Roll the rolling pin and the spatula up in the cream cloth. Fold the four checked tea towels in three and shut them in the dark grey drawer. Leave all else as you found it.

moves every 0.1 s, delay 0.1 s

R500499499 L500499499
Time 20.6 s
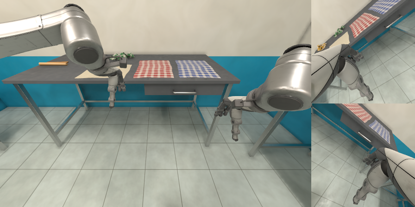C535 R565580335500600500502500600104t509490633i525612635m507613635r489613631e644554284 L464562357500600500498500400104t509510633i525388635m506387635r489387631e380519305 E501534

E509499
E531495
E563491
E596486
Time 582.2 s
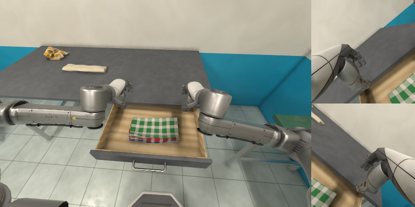C548 R537609359496594534489466593050t513518634i525584636m506584635r488585631e623596293 L465609363508594533478534409050t513482634i525417635m507416635r489415631e368568302 E503548

B501536499
B502542499
B502547500
B502551500
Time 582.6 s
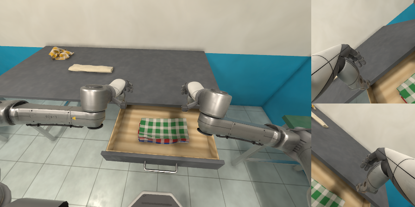C548 R537609359496594534489466593050t513518634i525584636m506584635r488585631e623596292 L465609363508594533478534409050t513482634i525417635m507416635r489415631e368568302 E503548

B502556500
B502560499
B502564499
B502567500
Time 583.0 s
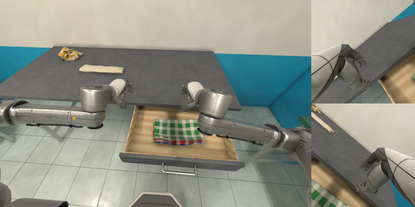C548 R538609359496594534489466593050t513518634i525584636m506584635r488585631e623596292 L465609363508594533478534409050t513482634i525417635m507416635r489415631e368568302 E503548

B502569500
B502572499
B503573499
B503573500
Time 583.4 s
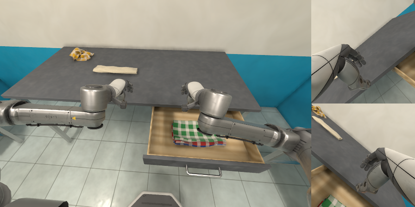C548 R538609359496594534489466593050t513518634i525584636m506584635r488585631e623596292 L465609363508594533478534409050t513482634i525417635m507416635r489415631e369568302 E503548

B502573500
B502573499
B503572499
B503571500
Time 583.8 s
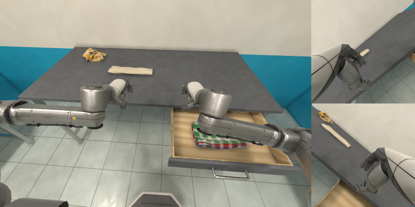C548 R538609359496594534489466593050t513518634i525584636m506584635r488584631e624596292 L465609363508594533478534409050t513482634i525417635m507416635r489415631e369568302 E503548

B502569500
B502566500
B502563499
B502560499
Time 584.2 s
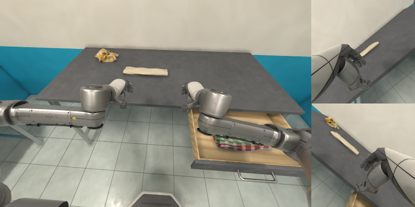C548 R538609359496594534489466593050t513518634i525584636m506584635r488584631e624596292 L465609363508594533478534409050t513482634i525417635m507416635r489415631e369568302 E503548

B502556500
B502551500
B502545500
B501540499
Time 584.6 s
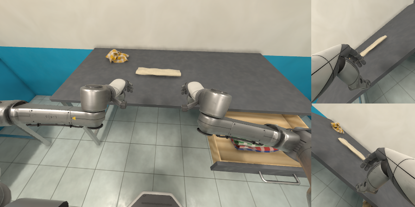C548 R538609359496594534489466593050t513518634i525584636m506584635r488584631e624596292 L465609363508594533478534409050t513482634i525417635m507416635r489415631e369568302 E503548

B501535499
B501530500
B501523500
B501517500
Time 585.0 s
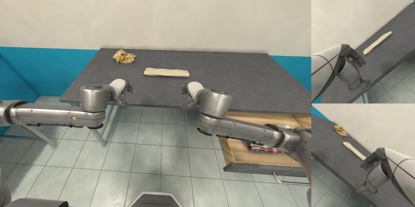C548 R538609359496594534489466593050t513518634i525584636m506584635r488584631e624596292 L465609363508594533478534409050t513482634i525417635m507416635r489415631e369568302 E503548

B500510500
B500504500
B503504500
B509509500
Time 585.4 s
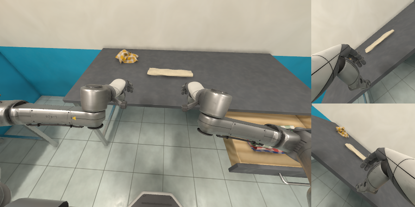C548 R538609359496594534489466593050t513518634i525584636m506584635r488584631e624596292 L465609363508594533478534409050t513482634i525417635m507416635r489415631e370568302 E503548

B515516500
B521523500
B527529500
B532534500
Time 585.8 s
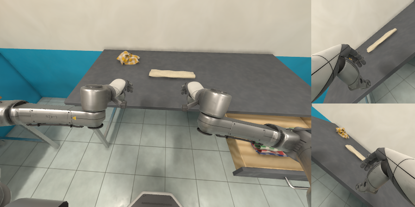C548 R537609360496594534489466593050t513518634i525584636m506584635r488584631e623596293 L465609364508594533478534409050t513482634i525417635m507416635r489416631e368568303 E503548

B537538500
B540542500
B543546500
B546549500
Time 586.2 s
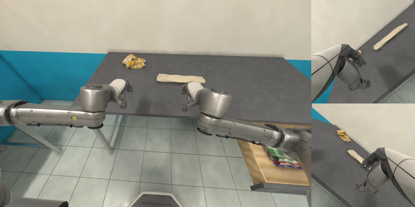C548 R538609359496594534489466593050t513518634i525584636m506584635r488584631e623596293 L465609364508594533478534409050t513482634i525417635m507416635r489416631e368568302 E503548

B548551500
B548551500
B548550500
B547549500
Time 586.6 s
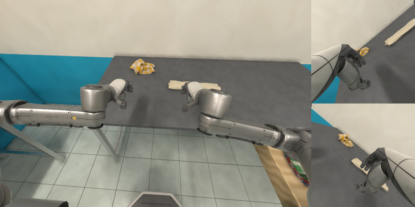C548 R538609359496594534489466593050t513518634i525584636m506584635r488584631e624596292 L465609363508594533478534409050t513482634i525417635m507416635r489416631e369568302 E503548

B544548500
B541545500
B538541500
B535536500
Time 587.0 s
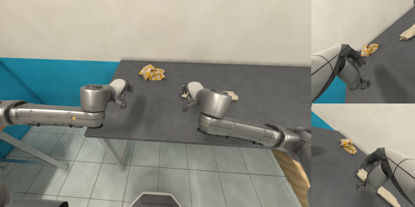C549 R538609359496594534489466593050t513518634i525584636m506584635r488584631e624596292 L465609363508594533478534409050t513482634i525417635m507416635r489416631e369568301 E503548

B530531500
B524525500
B518519500
B512513501
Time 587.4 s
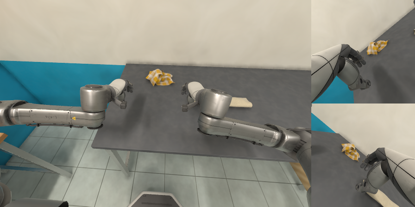C549 R538609359496594534489466593050t513518634i525584636m506584635r488584631e624596291 L465609363508594533478534409050t513482634i525417635m507416635r489416631e369568301 E503548

B506507500
hold
hold
hold
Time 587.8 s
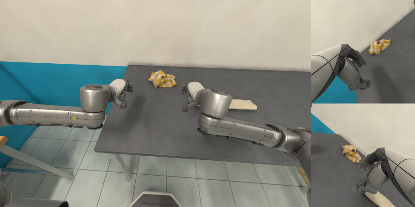C549 R538609359496594534489466593050t513518634i525584636m506584635r488584631e624596292 L465609363508594533478534409050t513482634i525417635m507416635r489416631e369568301 E503548

hold
hold
hold
hold
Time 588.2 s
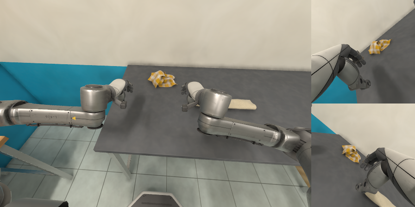C548 R538609359496594534489466593050t513518634i525584636m506584635r488584631e624596292 L465609363508594533478534409050t513482634i525417635m507416635r489416631e369568302 E503548

R502500506499499500500i500499500m500499500r500499500 L502500506499500500500
R503502515498499500500t500501500 L502502515498501501500t500499500i500501500m500501500r500501500
R505503522497499500500m500499500 L503503522497501501500t500496500i500502500
R506504526497498499500i500499500m500499500r500499500 L504504525497501501500t500499500i500501500m500501500r500501500
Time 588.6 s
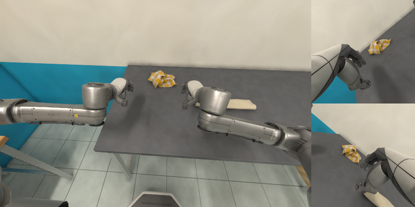C548 R538609363496595532488467594049t513518634i525583636m506583635r488584631e624595293 L465609367508595532477533408049t513482634i525417635m507416635r489416631e370568304 E503548

R507504530497498499500t500501500 L505504529497501501500t500497500i500502500m500501500r500501500
R507505533497499500500t500501500i500499500m500499500r500499500e498490510 L504505532497501501500t500501500i500501500m500501500r500502500e513496515
R507506535498499500500i500499500r500499500e496490511 L505505535498501500500t500501500m500501500e515496516
R507505537498498500500t500501500i500499500m500499500r500499500 L505506536498501500500t500501500m500501500
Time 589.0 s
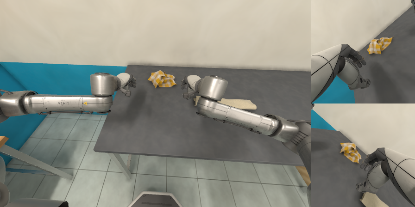C548 R541612375496596527485473595047t513519634i525582636m506582635r488583631e623591297 L467612379506596526475527407045t514479634i525419635m507418635r489417631e374566309 E503548

R508506538498498500500t500505500i500497500m500499500r500499500 L505506537498501501500t500499500m500501500
R508506539498499500500t500502500i500499500m500499500r500499500 L505506538498501501500i500501500m500501500r500501500
R508506538498499500500m500499500r500499500 L506506538498501501500t500496500i500502500
R507505537498499500500i500499500m500499500r500499500 L505506537498501501500t500499500i500501500m500501500r500501500e522496518
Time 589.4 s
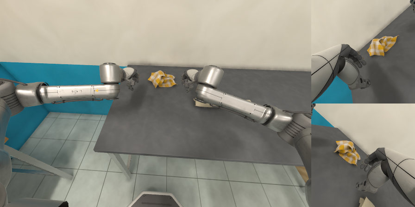C548 R544615392496597523483477596042t514522634i525580636m506581635r488582631e620587302 L469615395506597522474523406045t514480634i525419635m507419635r489418631e382566316 E503548

R507505535498498499500i500499500r500499500 L505505534498501500500t500497500i500501500m500501500
R507505532498498499500m500499500r500499500 L504504532498500500500t500499500m500501500r500501500
R506504529498499500500r500499500e486489516 L504504528498500501500t500501500
R505503526498499500500t500501500i500499500m500499500r500499500e486489515 L504503525498501501500t500501500m500501500r500501500
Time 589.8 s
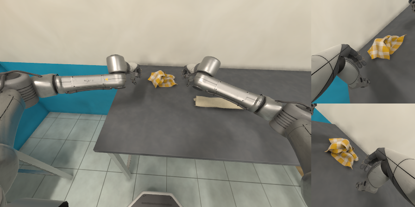C549 R547618407496598518480481596042t514522634i525579636m506580635r488581631e614584308 L471618410505598518472518406040t514477634i525421635m506420635r489419631e391564323 E503548

R504502521498499499500r500499500 L503503520498501501500r500501500
R503502515498499499500 L502502515498501501500t500499500
R502500507 L501500507
R501499501500499500500
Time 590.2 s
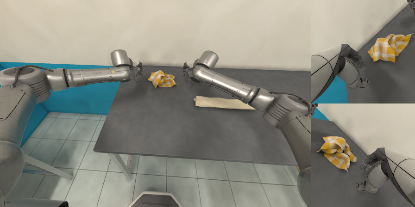C549 R549620417497599514479486597040t514522634i525579635m506579635r489580631e609580313 L473620420504599513471514405041t514478634i525421635m506421635r489420631e398562327 E503548

L500498499
hold
hold
R500501499502494502500
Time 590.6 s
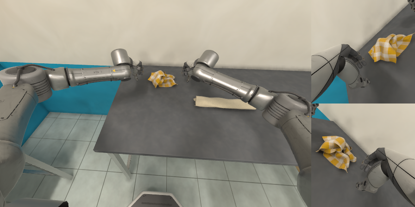C549 R549620417497599514478486596040t514522634i525579635m506579635r489580631e609579314 L472620421504599513470514406040t514477634i525421635m506421635r489421631e399562328 E503548

R500503499505488504500i500501500 L500499498
R502504498506485505500
R502505498506485505500t500499500m500501500r500501500
R501506499506485505500
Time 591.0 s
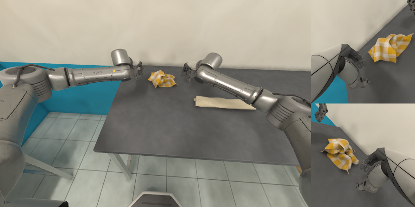C549 R549621417490598518465480591040t514523634i525579635m506579635r489579631e612580311 L473620420504599514470514406040t514477634i525421635m506421635r489421631e399562327 E503548

R500507500506485505500
R500507499506485505500
R502507499506485505500i500501500 L500499499
R502507500506485505500
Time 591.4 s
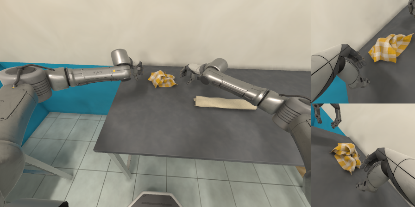C549 R548625418478595523447469579042t514522634i525579636m506580635r489580631e616579309 L472620420504599514470514406040t514477634i525421635m506421635r489421631e399562327 E503548

R502507500506485505500t500499500r500501500
R500507500505485504500
R499506499505485504500m500501500
R499506499506484505500
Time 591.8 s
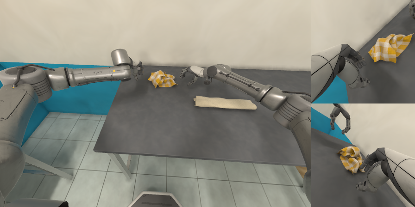C549 R549628419467591525434458563043t514521634i525580636m506580635r488581631e614578311 L472620420504599514470514406040t514477634i525421635m506421635r489421631e399562327 E503548

R500505499506484505500i500501500
R500505499506485505500
R500503499505486504500
R499501498503491502500
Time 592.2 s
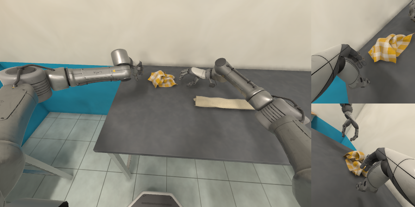C549 R549631419454585524426448542044t514521634i525581636m506581635r488581631e604586314 L473620420504599514470514406040t514477634i525421635m506421635r489421631e399562327 E503548

hold
hold
R500498498500500500500
R500498498
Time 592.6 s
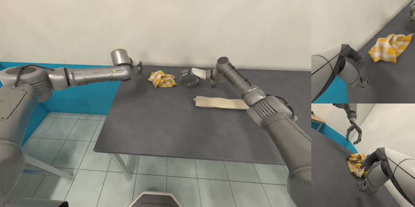C549 R548631419450584522424445535044t514521634i525581636m506581635r488581631e600585316 L473620420504599514470514406040t514477634i525421635m506421635r489421631e399562327 E503548

R499498498500501500500i500499500
R498499499499505498500
R495499498499510497500m500499500r500499500
R492498497498513497500e519500489
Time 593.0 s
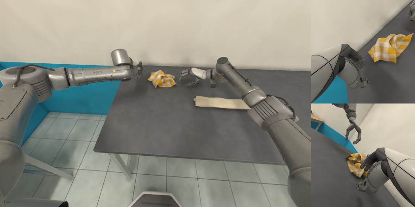C549 R548631419452584523424446537044t514521634i525581636m506581635r488581631e601586315 L473620420504599514470514406040t514477634i525421635m506421635r489421631e399562327 E503548

R490498498498514498500t500501500i500499500e517494492
R489498499499513498500
R488499499499513497500r500499500
R490498499499513497500t500501500m500499500
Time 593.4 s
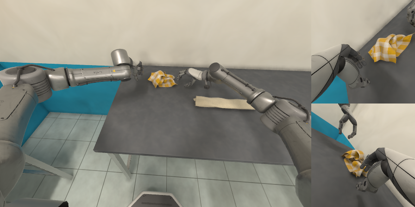C549 R544631419460587529431451553042t514521634i525580636m506580635r488580631e610584311 L472620420504599514470514406040t514477634i525421635m506421635r489421631e399562328 E503548

R492498499499512498500m500499500e504483505
R490498497499510499500t500501500i500499500e498506499
R488499496498511499500e491531493
R490499498499511499500t500501500m500499500r500499500
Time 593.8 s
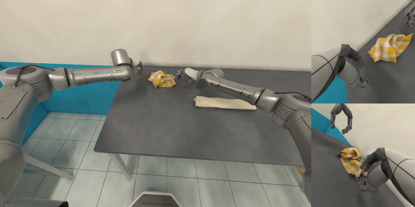C549 R541631419469589533439455565041t514522634i525579636m506579635r489580631e613579311 L473620420504599514470514406040t514477634i525421635m506421635r489421631e399562327 E503548

R494500500500510499500
R495502501500509499500i500499500
R496504502500509500500
R496504503500508500500t500501500
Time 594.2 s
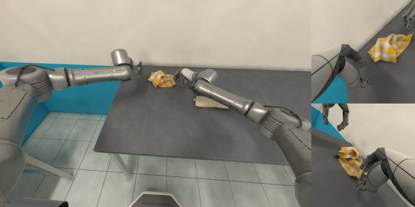C549 R538632420475590536449457574039t514523634i525578635m506578635r489579631e608592308 L473620420504599514470514406040t514477634i525421635m506421635r489421631e399562327 E503548

R496505503499508500500
R496505503499508499500m500499500r500499500
R496505503500508499500
R497506503500508499500t500501500i500499500
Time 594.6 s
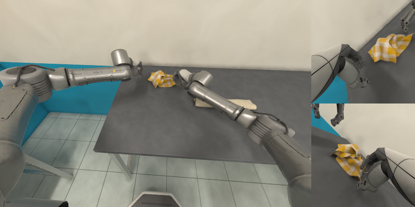C549 R536634421480591537458458581038t514524634i525578635m506578635r489578631e602600306 L473620420504599514470514406040t514477634i525421635m506421635r489421631e399562327 E503548

R497505503500508500500
R497504502500508500500
R498503501500508499500
R499501500500506499500
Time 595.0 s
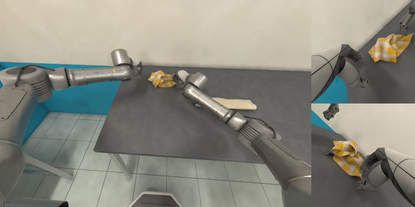C549 R535637423485591538468459585037t514524634i525577635m506577635r489578631e594607306 L473620420504599514470514406040t514477634i525421635m506421635r489421631e399562327 E503548

R499500499
hold
hold
R500500500t500502500i500499500r500499500
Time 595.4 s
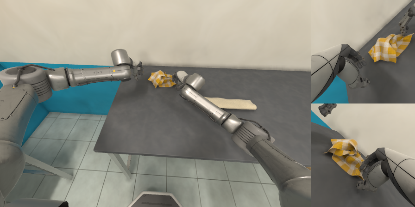C549 R535637423488591539472459587037t514524634i525577635m506577635r489578631e592609305 L473620420504599514470514406040t514477634i525421635m506421635r489421631e399562327 E503548

R499502501t501507499i500497500m500499500r500497500
R499503501t500502500i500499500r500499500
R498502501t500501500i500498500m500496500r500497500
R498501501t500505499i500497499m500499500
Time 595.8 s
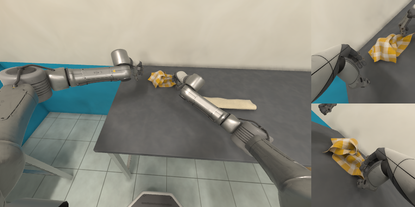C549 R535639424488591539472459587031t515528634i525575635m506576635r489576631e591609305 L473620420504599514470514406040t514477634i525421635m506421635r489421631e399562327 E503548

R499500501t500501500i500499500r500499500
R500500501t500501500i500498500m500497500r500498500
R500500502t500504499i500498500m500498500r500495500
R499500501t500500501i500499500m500499500r500499500
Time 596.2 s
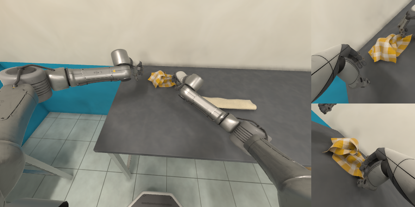C549 R534639425488591539472459587027t515530634i524572635m506573635r489573631e589609306 L473620420504599514470514406040t514477634i525421635m506421635r489421631e399562327 E503548

R499499501t500502500i500497500m500498500r500497500
R500500501i500499500m500499500r500497500
Rt501508498i500495499m500497499r500495500
R500500500t500500501i500499500m500499500r500499500
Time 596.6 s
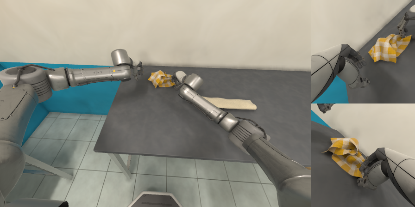C549 R534640426488591539472459587022t516533634i524570635m506572635r489569631e588608307 L473620420504599514470514406040t514477634i525421635m506421635r489421631e399562327 E503548

R500499500t500501501i500497501m500496501r500498500
R500499500t500500501i500497501
Rm500495500
Rt501512497i500494498m500497499r500496500
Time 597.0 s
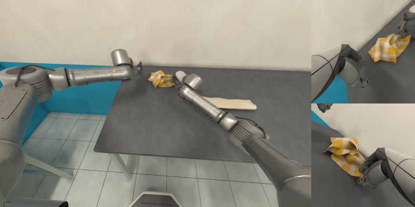C549 R534640427488591539472459587016t516535635i525566636m506568636r489566631e588608307 L473620420504599514470514406040t514477634i525421635m506421635r489421631e399562327 E503548

Rt502521493i499490496m500495497r500495500
R500500499t503525490i498487495m500494497
R501500498t501519492
Rt501519492i498488496m500496499
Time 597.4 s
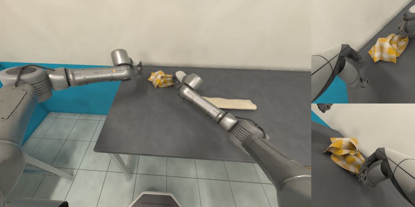C549 R534640427487591539472459587000t518546632i524562634m506563633r489561631e588608307 L473620420504599514470514406040t514477634i525421635m506421635r489421631e399562328 E503548

R501501498t501519491i498487495r500499500
R501501498t502519491i498485495m500495498r500498500
Rt502520491m500494498
R501501498t502520491
Rt502521491i499484494r500499500
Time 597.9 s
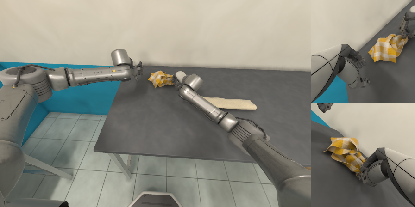C548 R534640426487591539472459587000t518547632i524563635m507562634r489559631e588609307 L473620421504599514470514406040t514477634i525421635m506421635r489421631e399562328 E503548

Rt502521491m499494498r500499500
Rt502521490r500499500
Rt502522490i497484494m500493497r500499500
Rt502522490r500499500
Rt502522490
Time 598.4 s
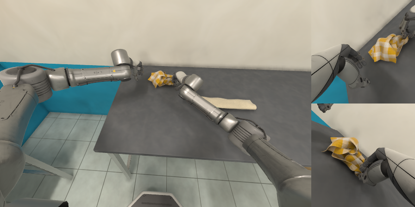C548 R534640426487591539472459587000t518547633i525563635m507563635r489558631e588609307 L473620421504599514470514406040t514477634i525421635m506421635r489421631e399562328 E503548

Rt502522490i497483494
Rt502522490m499492497
Rt502522490r500499500
R501500499t502523489
R500497498t502524489i498483493
R500493498t502524489
R499488497t502524489
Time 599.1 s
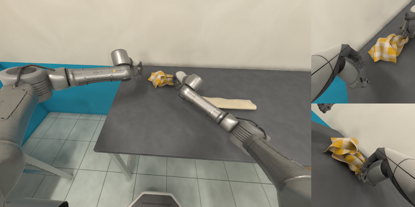C549 R534640426487591539472459587000t518546633i525562636m506561635r489557631e589609306 L473620421504599514470514406040t514477634i525421635m506421635r489421631e399562328 E503548

R498484496t502524489m500493497
R498482495t502524489
R498482494t502524489r500499500
R497481493500499500500t502524489
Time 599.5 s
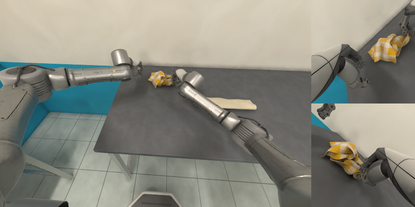C549 R533634425488591539472459587000t518546633i525561635m507561635r489557631e590607307 L473620420504599514470514406040t514477634i525421635m506421635r489421631e399562327 E503548

R497479491500498500500t502524489e510490504
R497476489500497500500t502524489
R497475487499497500500t502524489
R497475486499497500500t502524489
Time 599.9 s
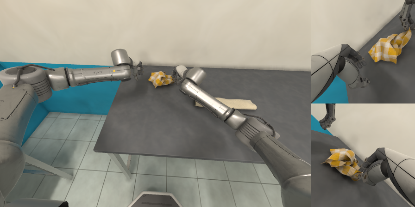C549 R532625421487591539470459586000t518546633i525561635m507562635r489556631e595604307 L473620420504599514470514406040t514477634i525421635m506421635r489421631e399562327 E503548

R496477487500497500500t502524489
R497481489500497501500t502524489
R498485492500497500500t502524489
R499491495500498500500t502524489
